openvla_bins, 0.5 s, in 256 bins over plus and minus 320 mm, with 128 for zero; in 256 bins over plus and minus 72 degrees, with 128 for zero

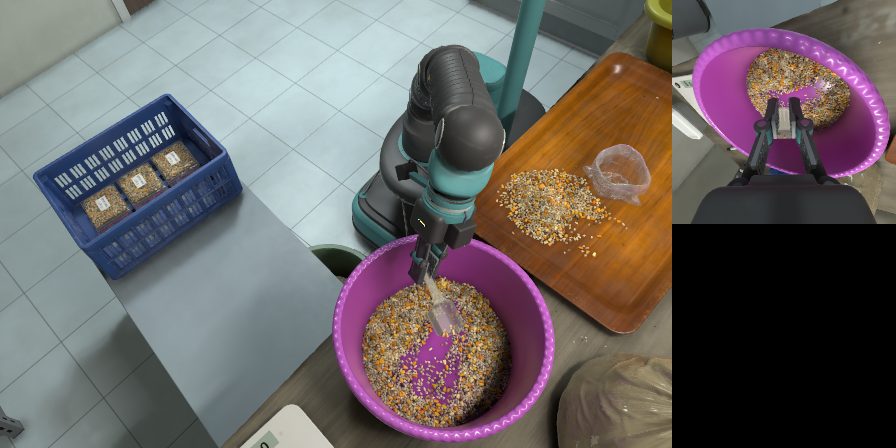R 131 68 779, -12 73 67, 85 -27 45, 11. Camera 1613, -10 -53 -84

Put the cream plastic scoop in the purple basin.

127 143 147 132 152 117 0
